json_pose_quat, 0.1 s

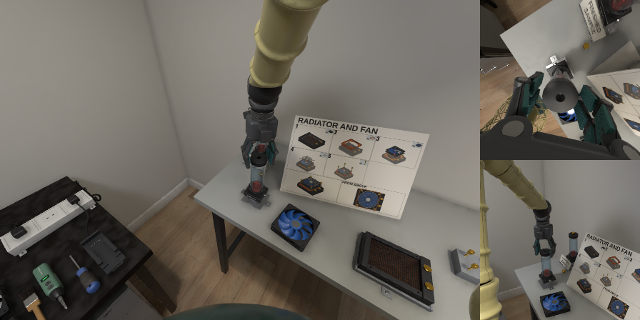R 613 -34 199, -1 0 -100, 26 -97 0, 68. Base. Camera 135 4 587, 77 4 -64, 5 -100 0
{"arm": {"position": [0.613, -0.034, 0.199], "rotation": [0.000, 0.991, 0.131, -0.003], "gripper": 0.068}, "base": [0.000, 0.000, 0.000]}

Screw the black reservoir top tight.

{"arm": {"position": [0.612, -0.035, 0.200], "rotation": [-0.002, 0.962, 0.274, -0.003]}}
